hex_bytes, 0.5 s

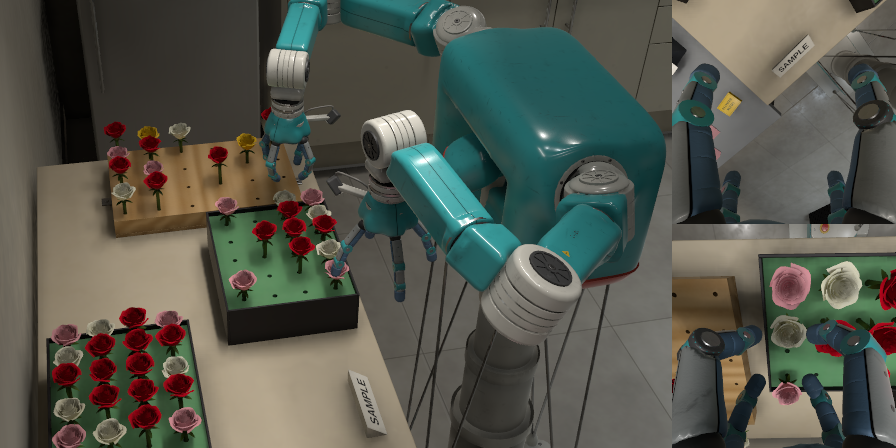R -59 1111 1623, -1 100 -1, -54 -1 -84, 53, tips 0 -34 123, 34 0 123, 0 33 123, -34 0 123. L 101 954 1156, 0 100 0, -26 0 96, 126, tips 0 73 123, 73 0 123, 0 -73 123, -73 0 123. Base. Camera 1259, 2 61 79, 100 -3 0

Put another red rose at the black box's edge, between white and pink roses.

4223797E580080080092C800800800800800800800800800800800800800800800800800800000800800800800800800800800800800800800800800800
